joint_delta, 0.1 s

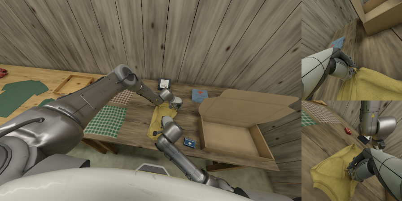R joints 3 13 -55 122 -18 -88 47, 424 -36 72, 0 0 -100, 99 13 0, 0, tips 19 52 130, 26 62 136, 5 58 134, -12 54 132. L joints 79 11 -126 64 24 -1 81, 633 -129 16, 0 -1 -100, -42 91 -1, 0, tips 19 -54 130, 29 -60 135, 7 -57 134, -11 -54 131. Torso joints 842. Base. Head 9 52. Camera 129 11 734, 61 9 -79, 15 -99 0

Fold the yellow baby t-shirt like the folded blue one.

R500509502511507504492500t503527484i495476489m500491495r500500500 L502502498501500506498500t503474484i492521490m499510495r500499500 B500500500
